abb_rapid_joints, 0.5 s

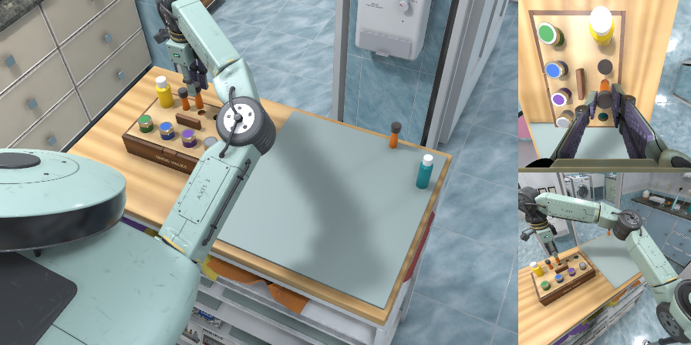R joints 14 115 -85 69 -68 103 -32, 759 236 160, 0 0 -100, 100 2 0, 23. Torso joints 619. Base. Camera -36 -449 997, 55 36 -75, 48 -88 -8
MoveAbsJ [14.0,114.8,-84.8,69.0,-68.1,103.0,-32.2], vmax, fine, tool0;
g_MoveTo 22.9;
Set_torso [618.7];
Set_base [0.0,0.0,0.0];

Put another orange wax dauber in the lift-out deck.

MoveAbsJ [15.1,113.1,-85.7,72.0,-69.1,100.7,-31.1], vmax, fine, tool0;
g_MoveTo 0.0;
Set_base [0.1,-0.1,0.0];
